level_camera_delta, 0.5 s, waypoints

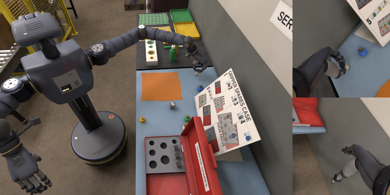R -415 641 166, 0 100 0, 60 0 -80, 96, tips 15 -12 123, 21 106 124, 4 106 125, -13 107 122, -28 104 102. L 334 784 863, 0 100 0, -95 0 31, 17, tips 15 -30 124, 24 -61 125, 6 -61 125, -10 -40 60, -21 -39 55. Base. Camera 880, -3 78 63, 100 4 0

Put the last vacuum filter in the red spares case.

R500500499 L442486389500491500485t502485496i499508498m500507497r500499496l500499496 B500500500
